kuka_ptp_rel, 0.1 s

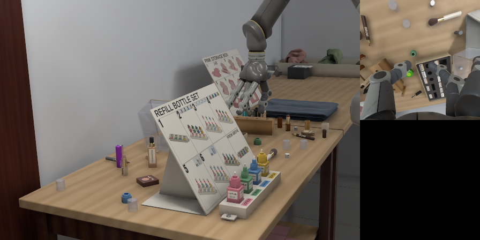R joints -8 25 -22 117 5 48 -109, 524 -84 140, 1 3 -100, 33 94 4, 42, tips 0 -34 176, 30 124 157, 0 32 178, -30 125 157. Torso joints 749. Base. Camera -64 1630 543, 45 -86 -24, -89 -46 -3

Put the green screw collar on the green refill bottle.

PTP_REL {A1 2.40, A2 1.77, A3 1.67, A4 -0.09, A5 1.19, A6 -1.91, A7 -8.26}
